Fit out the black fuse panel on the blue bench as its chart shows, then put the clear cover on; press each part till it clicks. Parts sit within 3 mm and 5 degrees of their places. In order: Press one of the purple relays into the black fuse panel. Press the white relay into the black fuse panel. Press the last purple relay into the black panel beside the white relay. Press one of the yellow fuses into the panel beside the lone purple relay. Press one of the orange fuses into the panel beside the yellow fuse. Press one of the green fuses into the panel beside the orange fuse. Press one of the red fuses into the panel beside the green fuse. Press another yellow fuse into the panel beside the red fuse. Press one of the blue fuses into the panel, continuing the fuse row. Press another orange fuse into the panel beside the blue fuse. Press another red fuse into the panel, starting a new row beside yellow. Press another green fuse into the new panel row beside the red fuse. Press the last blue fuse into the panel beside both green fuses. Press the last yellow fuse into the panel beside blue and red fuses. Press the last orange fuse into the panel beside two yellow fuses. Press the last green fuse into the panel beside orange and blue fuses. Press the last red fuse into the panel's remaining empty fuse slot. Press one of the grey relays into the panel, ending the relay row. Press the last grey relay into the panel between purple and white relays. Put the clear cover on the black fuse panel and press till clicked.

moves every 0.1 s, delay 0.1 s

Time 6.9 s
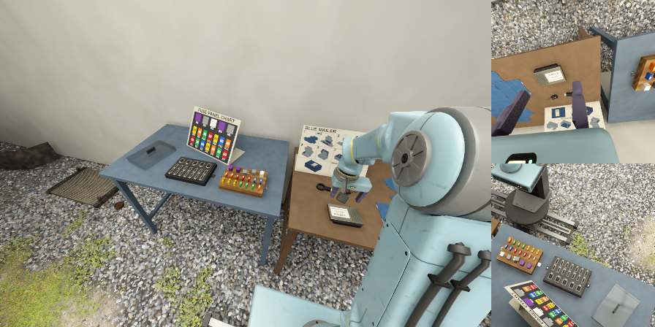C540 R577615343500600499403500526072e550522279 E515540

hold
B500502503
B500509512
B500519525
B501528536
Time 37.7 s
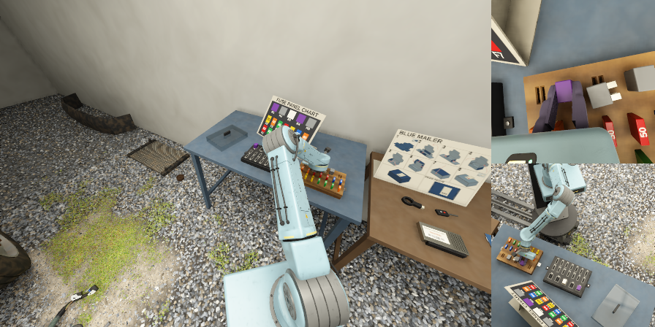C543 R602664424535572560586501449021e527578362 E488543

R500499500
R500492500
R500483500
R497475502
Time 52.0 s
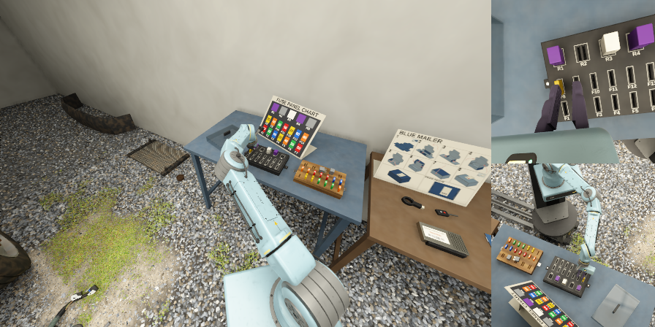C543 R517654457529582549586500449019e485598354 E488543

R545499473
R547500473
R547500473500500500500
R548500472
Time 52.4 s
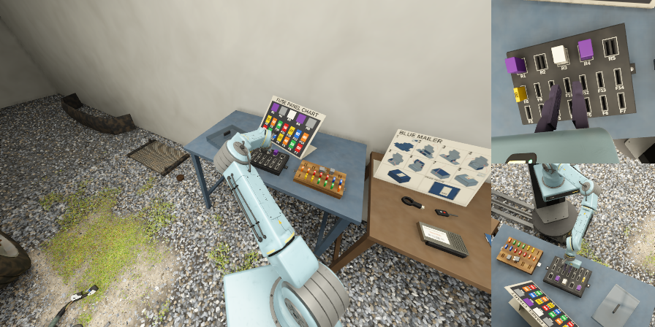C543 R536654445529582549586500449019e487585351 E488543

R548500472
R547500473
R546500474
R547500473
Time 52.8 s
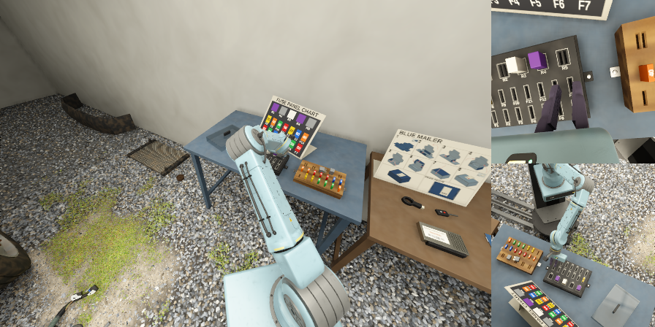C543 R557654433529582549586500449019e498572351 E488543

R547500473e546472498
R543501475e544476498
R538502478e535485499
R526506484e523495501
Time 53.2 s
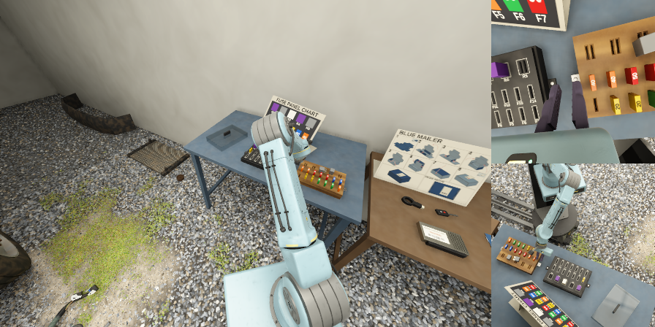C543 R576654422529582549586500449019e516561351 E488543

R517510490e513502503
R509510495
R503508498
R500505500
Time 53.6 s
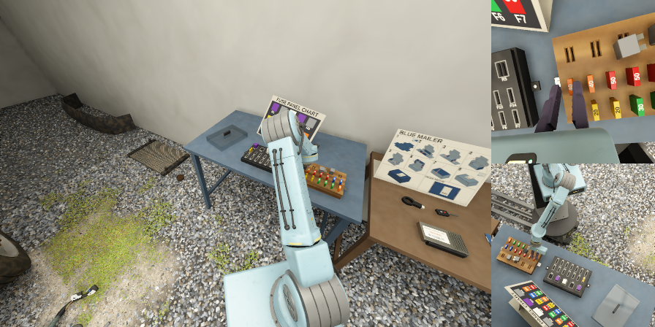C543 R582657418529583549586500449019e523560352 E488543

hold
R500501501
hold
R500500500
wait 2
R500505500
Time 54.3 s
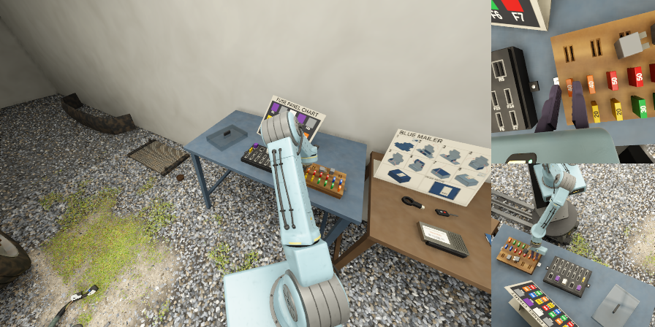C543 R582658418529583549586500449019e523561352 E488543

R500510500501500500500
R500513500
R499511500
R498507501
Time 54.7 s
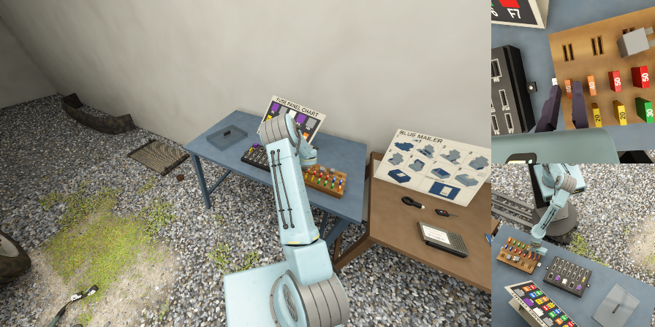C543 R582662418529582549586500449019e522564354 E488543

R498504501
hold
hold
R500500500500500501481
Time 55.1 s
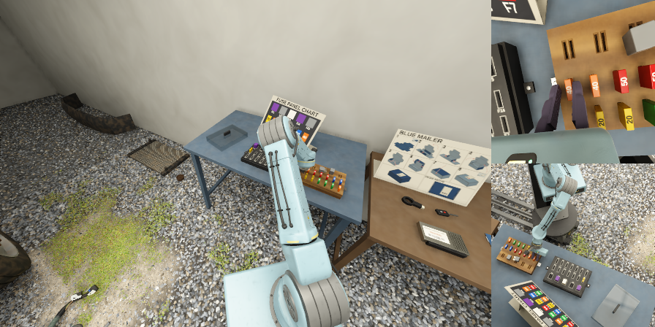C543 R582664418529582549586500449019e522566355 E488543

hold
R500500500500500500500
hold
hold
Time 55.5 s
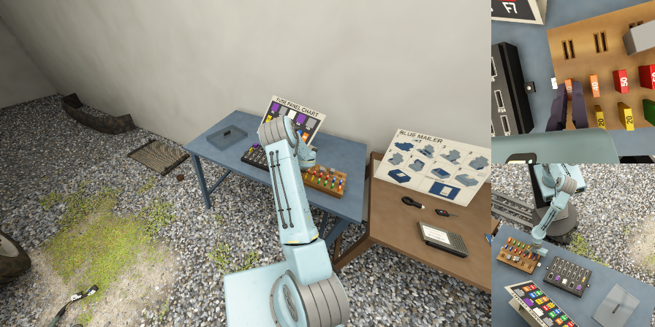C543 R582664418528582549586501449008e522566355 E488543

hold
R500498500
R500491500
R500482500
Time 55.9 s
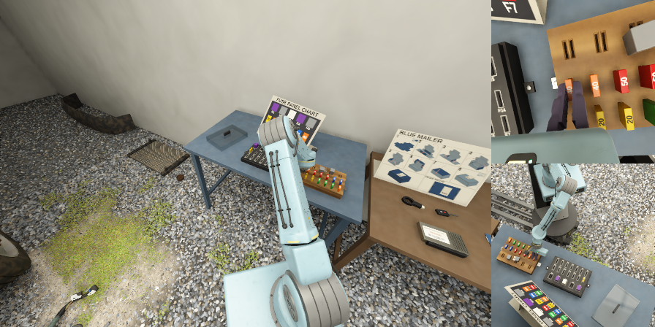C543 R582664418528582549586501449008e522566355 E488543

R496475502
R491473506
R481479512
R470488517
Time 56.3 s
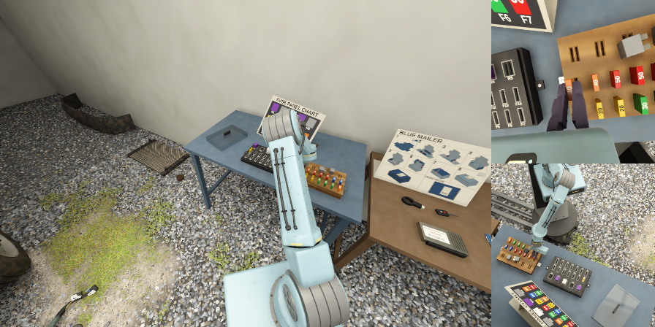C543 R580654420528582549586501449008e524558350 E488543

R460496522
R455499526
R453500528
R452500528
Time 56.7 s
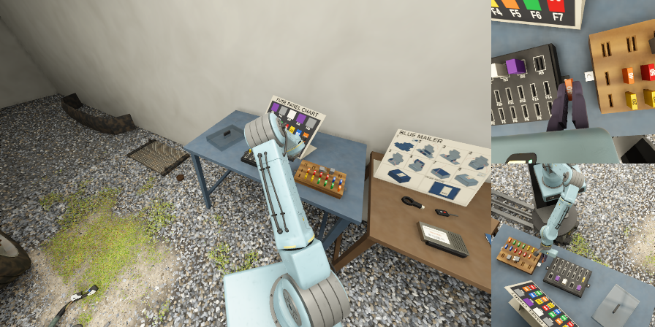C543 R564651429528582549586501449008e509563350 E488543

R452500528
R454500527500500500500
R453500528
R453500528
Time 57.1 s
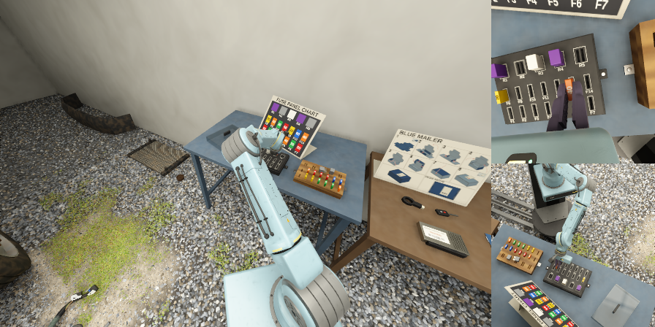C543 R544651441528582549586501450008e493576350 E488543

R453500527
R455502526500500500500
R464506521
R473512516
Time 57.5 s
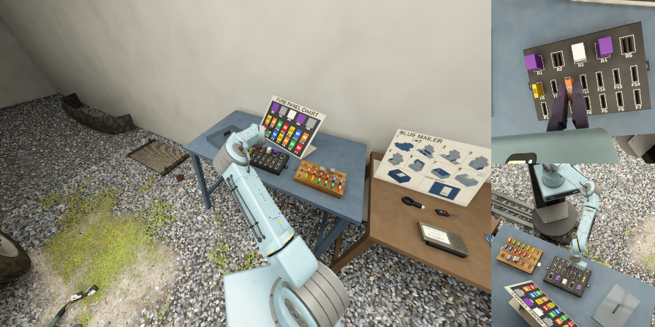C543 R524651453529582549586500449008e486589352 E489543

R485515510
R493515505
R498512501
R499507500
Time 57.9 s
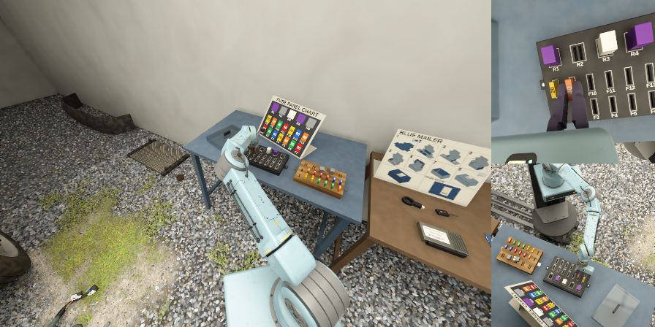C543 R516657457529582549586500449008e486597354 E489543

R500504500
hold
hold
hold
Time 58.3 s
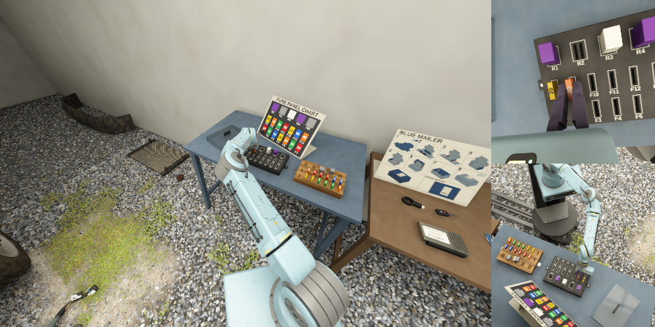C543 R516659457528582549586500450008e486598354 E488543

R500503500
R500506499
R500508499
R500508500
R500510500
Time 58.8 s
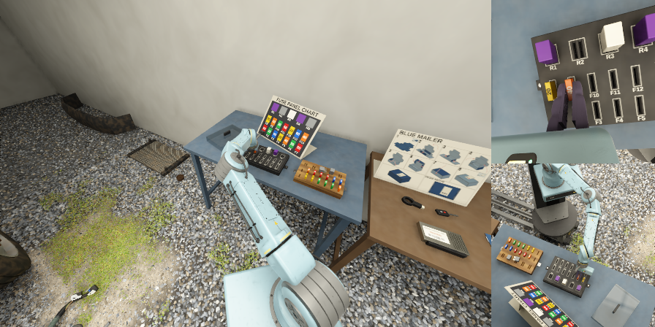C543 R516661457528582549586501449008e485599354 E488543

R501513500
R500515500
R500519500
R500517500
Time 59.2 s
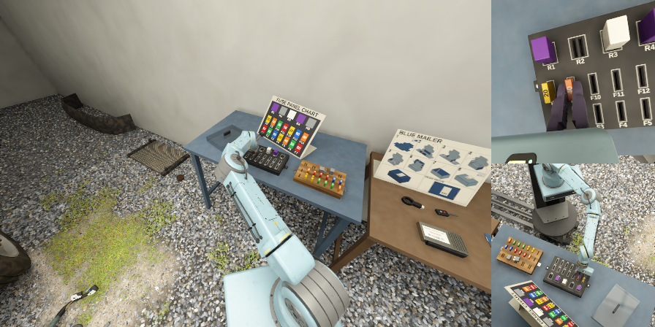C543 R516664458528582550586501450008e485601355 E488543

hold
R501511500
R501505500
R501501499
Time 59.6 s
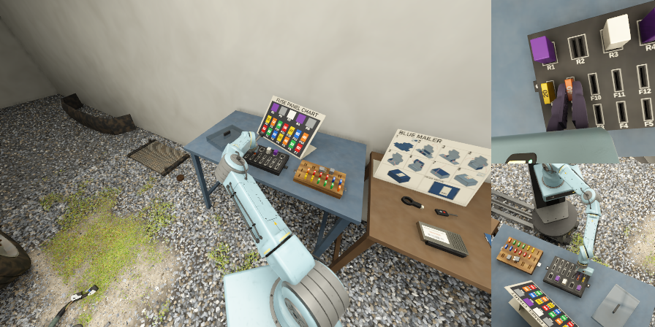C543 R516664458528582550586501450008e485602355 E488543

R500499499
R500498499
hold
hold
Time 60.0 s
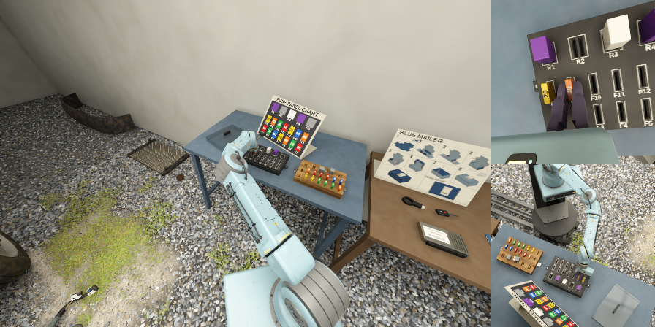C543 R516664457528582550586501450008e485601354 E488543

R501498499499501500511
hold
R500498500500500500500
hold
R500495499
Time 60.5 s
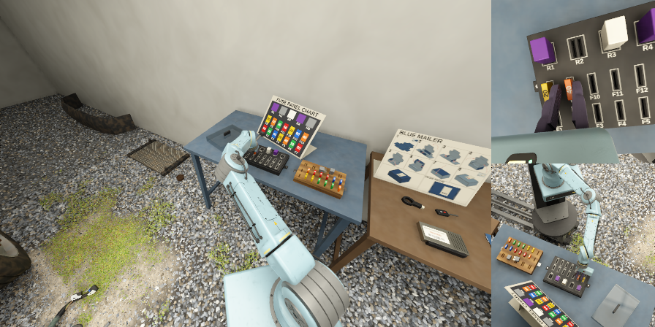C543 R516663457529582549586500449019e485601355 E488543

R502485498
R506479496
R511480492
R520485485
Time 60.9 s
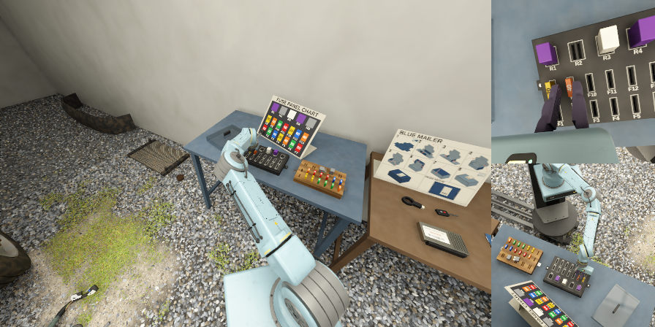C543 R517658456529582549586500449019e485597354 E488543

R530492477
R538496472
R540499470
R541500469
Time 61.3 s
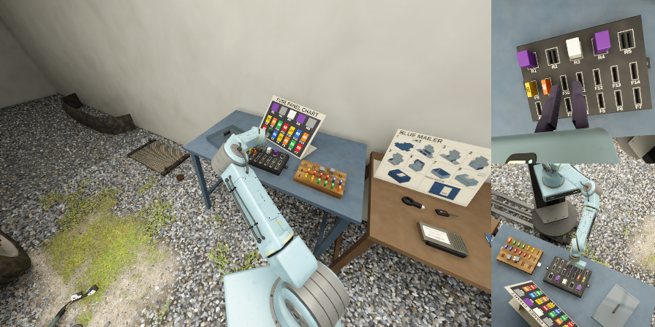C543 R529654447529582549586501449019e485586350 E488543

R541500469
R541500470
R542500469
R541500469
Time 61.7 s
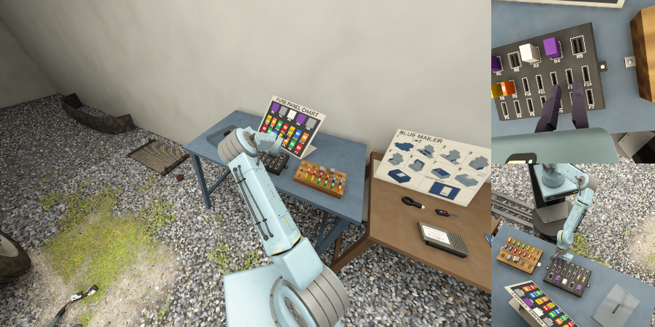C543 R547654434529582549586500449019e494571349 E488543

R540500470
R538500472e551468495
R535500474e542476495
R530500477e522489498
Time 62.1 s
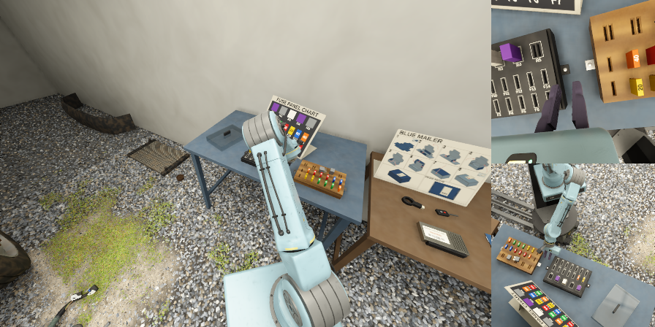C543 R564654420529582549586500449019e514557347 E489543

R531501476e509497501
R537500473
R541500470
R541500470
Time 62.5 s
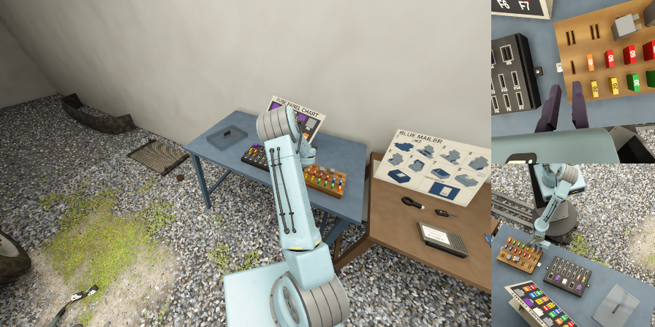C543 R579654409529582549586500449019e520554347 E488543

R537502473
R531504477
R522507483
R513509490
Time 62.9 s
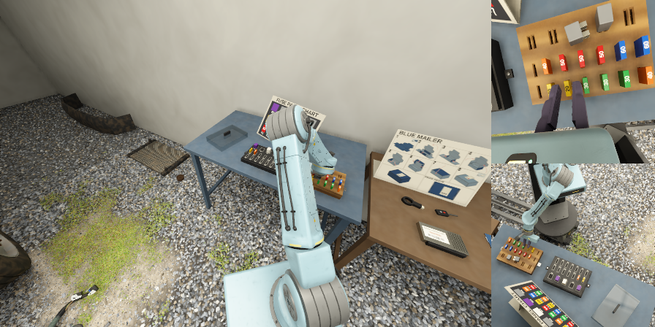C543 R594655398529582549586500449019e527555349 E488543

R506509495
R502508499
R501505500
hold
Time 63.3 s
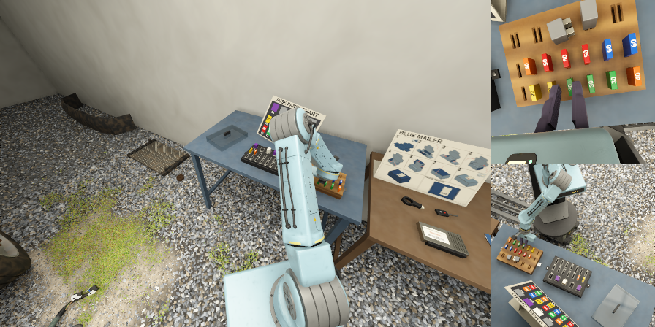C543 R598658395529582549586500449019e529558351 E488543

hold
R499501500
R499505500
R500510500
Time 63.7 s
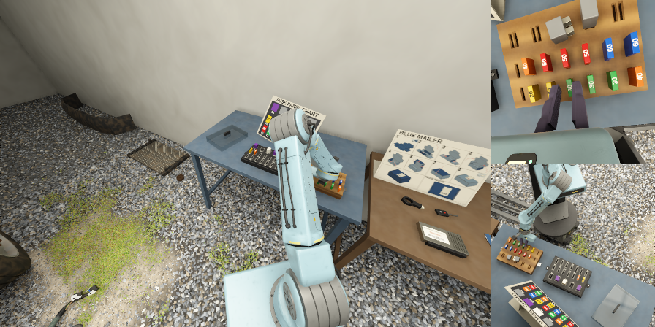C543 R598659395529582549586500449019e529559351 E488543

R500512500
R500511500
R498508501
R498504502
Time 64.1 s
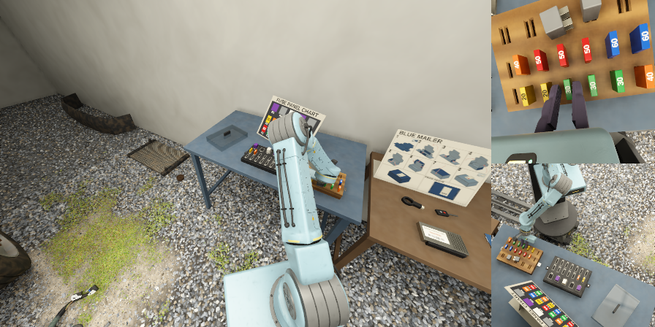C543 R598664395529583549586500449019e529563354 E488543

R498501501
hold
hold
R500500500501500500481
